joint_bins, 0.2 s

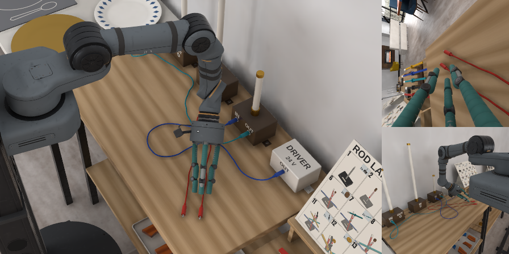R joints -8 9 90 86 136 -63 -138, 450 -194 44, -36 -69 -63, -62 68 -39, 33. Torso joints 895. Base. Camera 46 -1121 1523, 24 60 -76, 93 -36 1

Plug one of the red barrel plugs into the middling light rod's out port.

130 129 129 129 124 129 129 66 128 128 128 128
